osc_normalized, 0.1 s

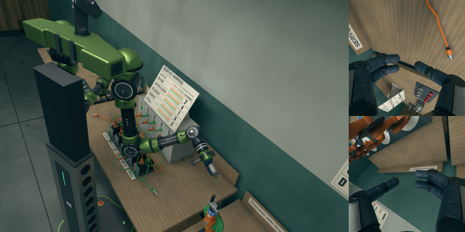R 222 -698 365, 2 -62 -78, 68 58 -45, 29, tips 0 -24 129, 12 23 131, -12 23 130. L 515 400 170, 51 7 -86, -80 40 -44, 28, tips 0 23 129, 12 -21 130, -12 -22 130. Base. Camera -674 -961 1359, 69 42 -59, 59 -80 11

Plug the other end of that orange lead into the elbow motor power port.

[0.000, 0.000, 0.000, 0.000, 0.000, 0.000, 0.54, 0.000, 0.000, 0.000, 0.000, 0.000, 0.000, 0.000, 0.000, 0.000, -0.048, 0.115, -0.116, 0.003, 0.056, 0.119, 0.57, 0.000, 0.000, 0.000, 0.000, 0.000, 0.000, 0.000, 0.000, 0.000, 0.000, 0.000, 0.000]
